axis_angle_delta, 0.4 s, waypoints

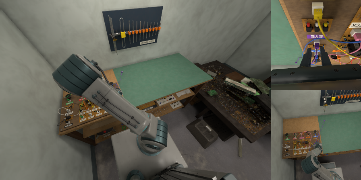R 503 116 73, 60 1 -80, -8 100 -4, 23. Base. Camera -6 122 745, 58 -23 -78, -37 -93 0

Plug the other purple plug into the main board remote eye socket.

position: 1.3 -0.8 4.3; rotation: -0.72 0.13 0.68 17.2
base: 0.0 0.0 0.0
